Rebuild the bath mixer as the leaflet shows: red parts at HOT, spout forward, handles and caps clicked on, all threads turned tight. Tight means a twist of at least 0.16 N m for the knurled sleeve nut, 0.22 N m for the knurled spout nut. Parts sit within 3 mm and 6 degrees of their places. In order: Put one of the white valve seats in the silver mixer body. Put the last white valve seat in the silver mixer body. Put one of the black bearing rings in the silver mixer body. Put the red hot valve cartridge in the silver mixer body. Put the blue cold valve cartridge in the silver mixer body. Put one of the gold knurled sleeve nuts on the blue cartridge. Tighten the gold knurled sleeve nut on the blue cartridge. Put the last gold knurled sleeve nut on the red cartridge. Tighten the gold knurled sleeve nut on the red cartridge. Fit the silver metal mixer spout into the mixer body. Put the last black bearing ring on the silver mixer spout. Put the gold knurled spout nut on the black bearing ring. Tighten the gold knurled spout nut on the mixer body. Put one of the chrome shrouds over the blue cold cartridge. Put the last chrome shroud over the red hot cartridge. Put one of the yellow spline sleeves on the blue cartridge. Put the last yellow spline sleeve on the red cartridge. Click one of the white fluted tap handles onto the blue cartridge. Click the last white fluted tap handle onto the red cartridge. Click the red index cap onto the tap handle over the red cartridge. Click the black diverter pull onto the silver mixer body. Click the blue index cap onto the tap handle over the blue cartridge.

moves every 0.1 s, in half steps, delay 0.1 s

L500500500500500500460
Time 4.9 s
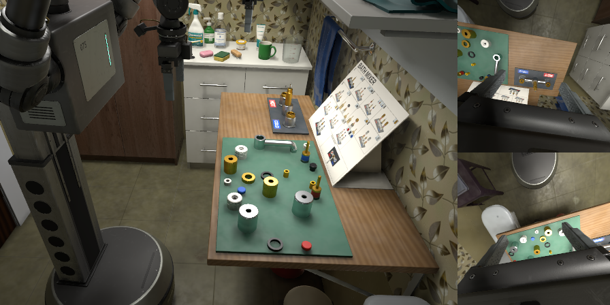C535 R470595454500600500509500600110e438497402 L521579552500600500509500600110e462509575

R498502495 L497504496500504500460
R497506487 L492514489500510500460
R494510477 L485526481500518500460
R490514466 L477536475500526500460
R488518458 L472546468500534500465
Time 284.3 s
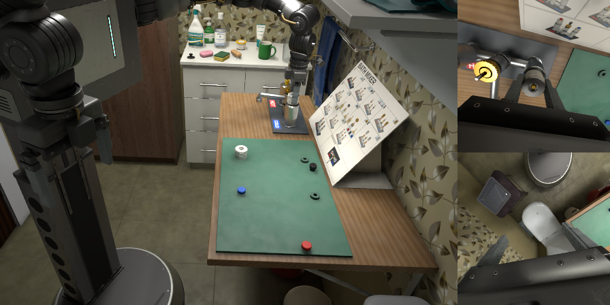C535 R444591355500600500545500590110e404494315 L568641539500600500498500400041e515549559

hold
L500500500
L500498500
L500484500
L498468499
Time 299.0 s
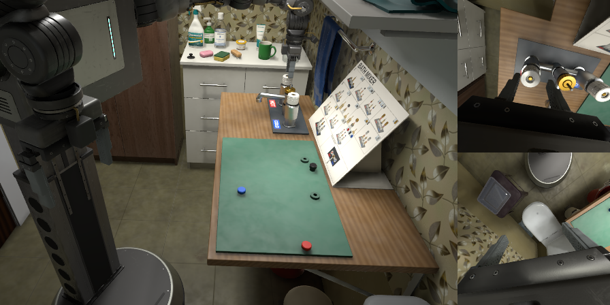C535 R444591355500600500545500590110e403495315 L570632581500600500498500400054e513550561

L528486418500498500500
L527498402500496500500
L525506394500496500500
L520514389500496500500e521498468
L519520387500496500500e524500461
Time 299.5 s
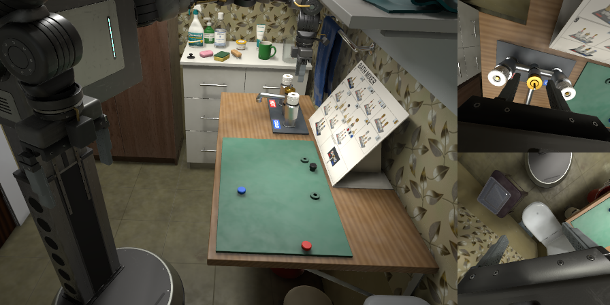C535 R444591355500600500545500590110e403495315 L576630561500600500500500400054e517548556

L513524386499496502500e524504465
L508526387497496501485e523508460
L505524388498494499500e522508462
L501526388
L498528389500496500500
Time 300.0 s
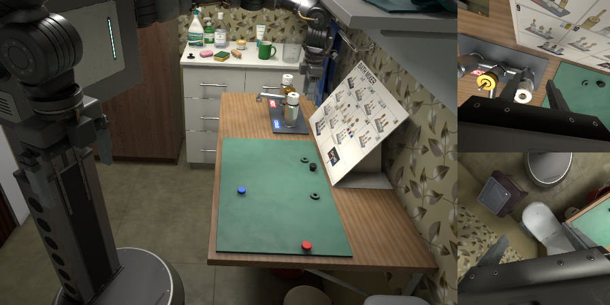C535 R444591355500600500545500590110e403495315 L580636533500600500504500400046e523549546

L494530387500496500500
L494528387500496500500
L492528388498496499500
L487526388498496499500
L484526389500496500500
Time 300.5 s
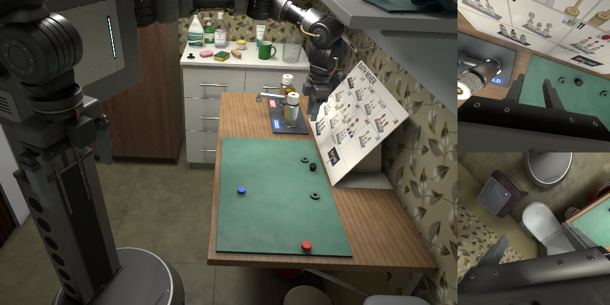C535 R444591355500600500545500590110e404495315 L579643505500600501508500400039e529553533

L483524388500496500500
L483524388500496500500
L481522387499496502500
L481520387500496500500
L480518389498494499500
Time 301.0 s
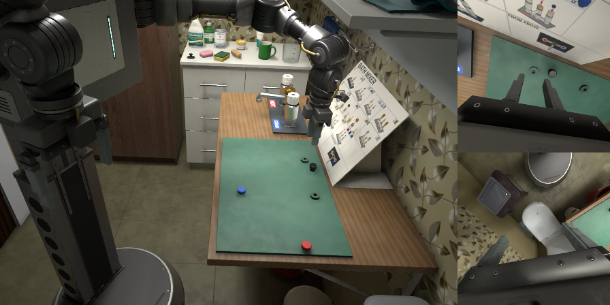C535 R444591355500600500545500590110e404495315 L575649478500600500511500401039e533558515

L479516386
L479514386500496500500
L481512387500496500500
L483510388500494500500
L483510393
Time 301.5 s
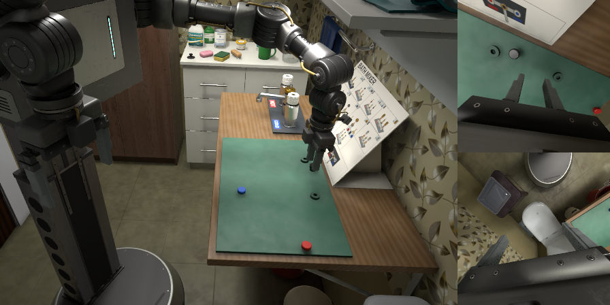C535 R444591355500600500545500590110e404495315 L570653450500600500515500401039e533563492

L484512404500496500500
L487512419
L490510439
L493508456
L497506474499498497500
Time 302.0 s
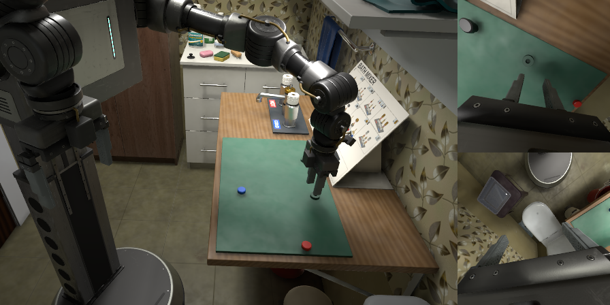C535 R444591355500600500545500590110e404495315 L566655427499600500518500402039e527566468

L498504486
hold
hold
hold
hold
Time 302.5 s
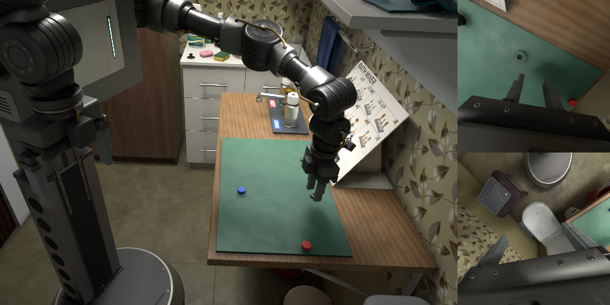C535 R444591355500600500545500590110e404495315 L566656424501600500519500402039e525567464

B500500495
B500500481
R498500499 L499500497 B500500463
B500500449
L495498493 B500500443
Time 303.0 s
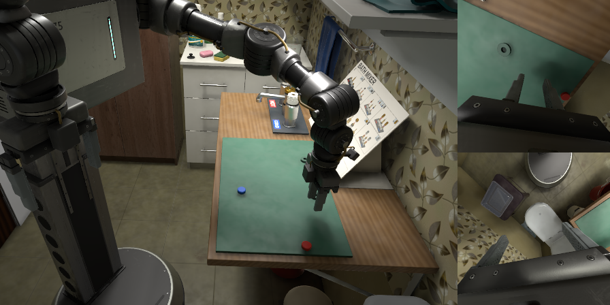C535 R437591352500600500551500586110e396495314 L564657411500600500512499401039e525567457

B500500446
B500500457
R502498505 L504500506 B500500475
L505500507499500502500
R506498505 L505502507
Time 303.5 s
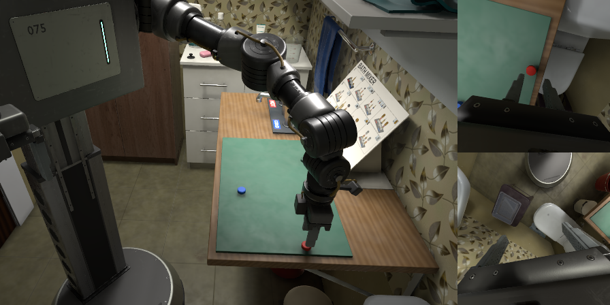C535 R420591346500600500564500577110e372495316 L555656385501600500496500400039e524567434

hold
L500500500
hold
hold
hold
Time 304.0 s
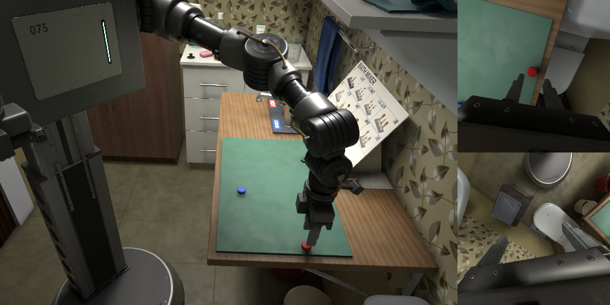C535 R421591346500600500563500577110e373495316 L555656386500600500496500400039e524567434

hold
L503516504
L502530505
L499542506
L501540503
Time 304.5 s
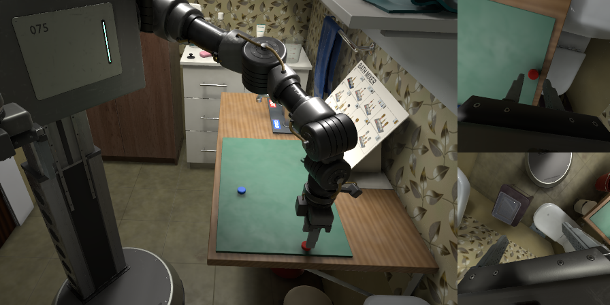C535 R421591346500600500563500577110e373495316 L556660387500600500497500400039e523569434

L500536500
L500522500
L500512500
hold
hold
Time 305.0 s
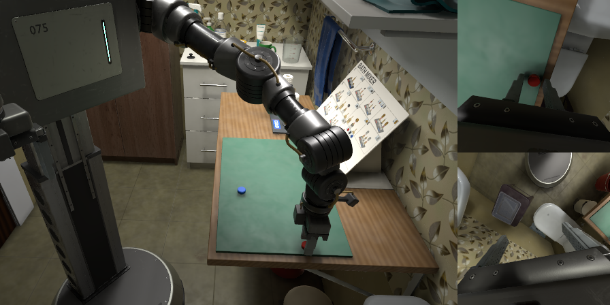C535 R421591346500600500563500577110e373495316 L556667387500600500496500400039e520574432

L500500500500500500476
hold
hold
hold
L500496500
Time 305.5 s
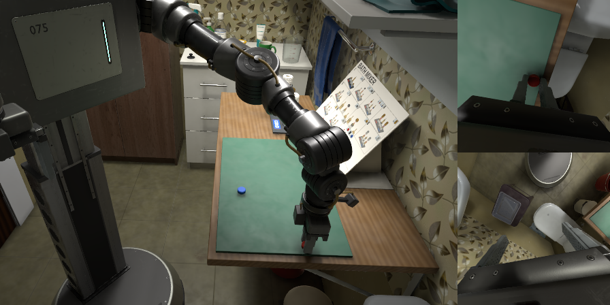C535 R421591346500600500563500577110e373495316 L556667387500600500496500400024e520575431

L500482500500504500500
L500466500500506500500
L499456502500510500500
L499456502500514500500
L499464502500512500500
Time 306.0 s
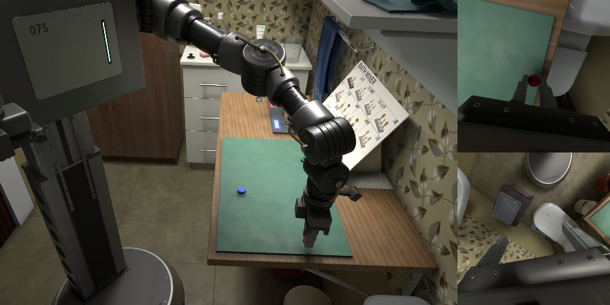C535 R421591346500600500563500577110e373495316 L556660387500600500491500400023e523570434

L500476500500508500500
hold
hold
hold
hold
B500500505
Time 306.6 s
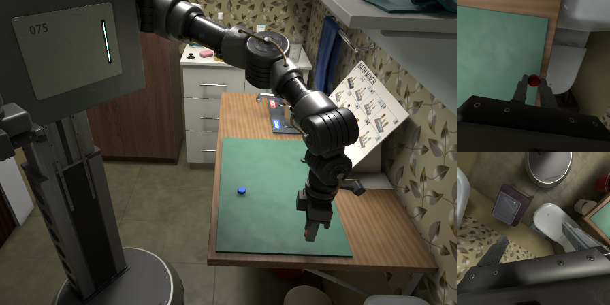C535 R421591346500600500563500577110e373495316 L556656387500600500486500401023e525567436

B500500518
L501500503 B500500537
B500500551
R506498505 L505500507 B500500557
L504500506 B500500555
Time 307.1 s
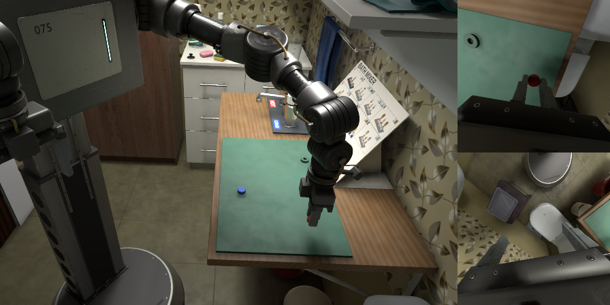C535 R430591349500600500556500583110e386495315 L561656402500600500496500400023e526567449

B500500544
B500500526
L495498493
R494502495 L496498491
hold
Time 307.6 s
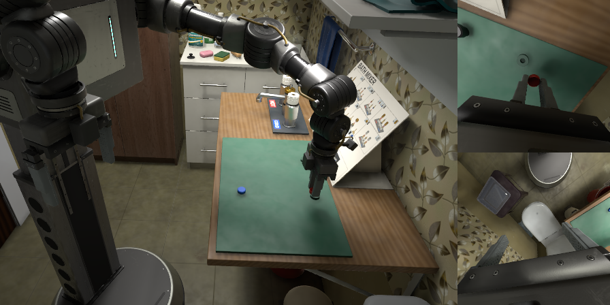C535 R445591356500600500544500590110e404495315 L566656426500600499509499400023e526566467

R500500500
hold
hold
hold
hold
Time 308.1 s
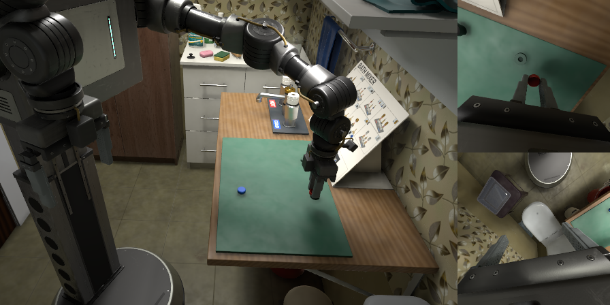C535 R444591355500600500544500590110e404495315 L566656425500600500509500400023e526567466

L501488512
L503478530e522474545
L505476561e531468581
L502484584e532472601
L499488603e531472616
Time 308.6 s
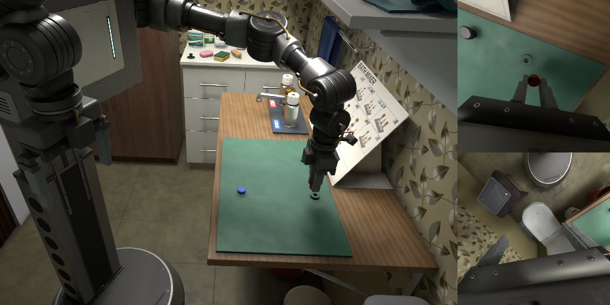C535 R444591355500600500544500590110e404495315 L566653430501600500509500400023e529563474

L493492611499502502500e524476622
L488494617e515478626
L483496617
L480494615502502501500
L480492615502504501500
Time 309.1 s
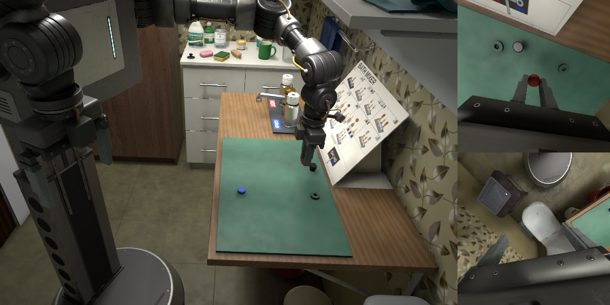C535 R444591355500600500544500590110e403495315 L565651457500600500508499400023e534557504

L480492615
L478492614
L479490613500502500500
L479486613
L480484615500502500500
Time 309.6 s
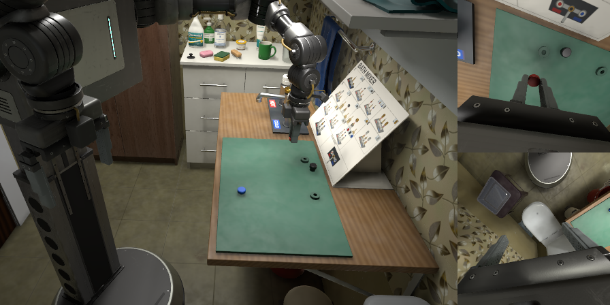C535 R444591355500600500544500590110e403495315 L559649485500600500506500400023e529555532

L481484616499504502500
L483482613e452488590
L486480612e450484585
L490478614502502501500
L494476614
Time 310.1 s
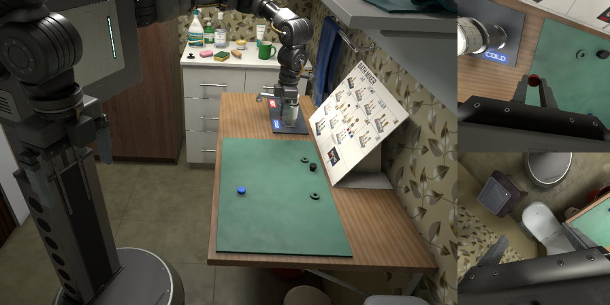C535 R444591355500600500544500590110e404495315 L555645514500600499503499400023e518552555

L500472614501502498500
L503470614500502500500
L508470612500502500500
L516470611502502501500
L523470610503502499500
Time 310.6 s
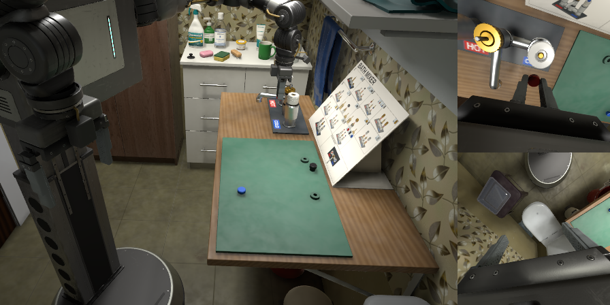C535 R444591355500600500544500590110e404495315 L555638542500600499501499400023e505551571

L526470607503504499500
L529472607
L531474603
L527480592502502501500
L520486580
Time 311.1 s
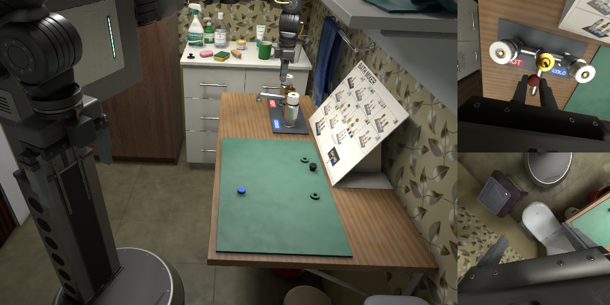C535 R444591355500600500544500590110e404495315 L561631568500600499499499400023e502550573

L513492563
L508496547
L503498529
L502498514
L500500504
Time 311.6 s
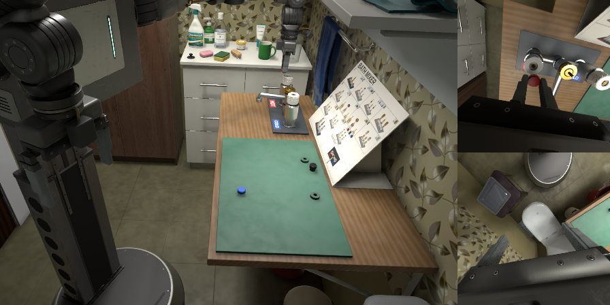C535 R444591355500600500544500590110e404495315 L564629583500600500499500400023e507550569

hold
hold
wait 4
L509500500
L517502502e520494479
Re500500500 L522504500
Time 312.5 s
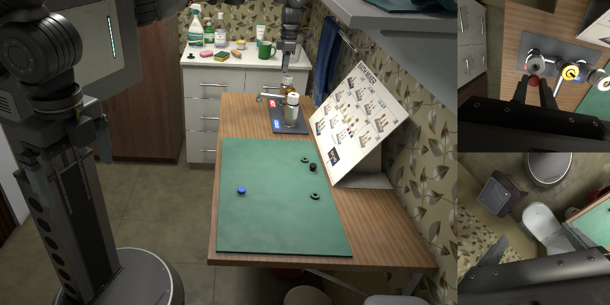C535 R444591355500600500544500590110e404495315 L564629584500600500499500400023e508550568

L522506500
L518512500
L510520503
L504518502
L502514501
